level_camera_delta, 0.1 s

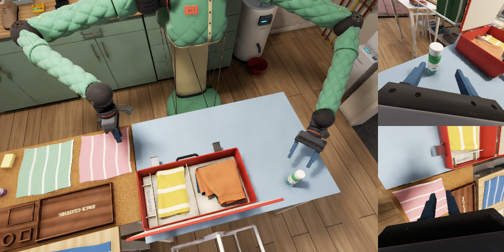R -312 791 392, 8 94 -33, 22 -34 -91, 24. L 455 907 325, -49 44 -75, -84 1 55, 72. Base. Camera 1836, -3 87 49, 100 3 0

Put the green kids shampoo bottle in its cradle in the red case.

L511518485498498502500 B500500500
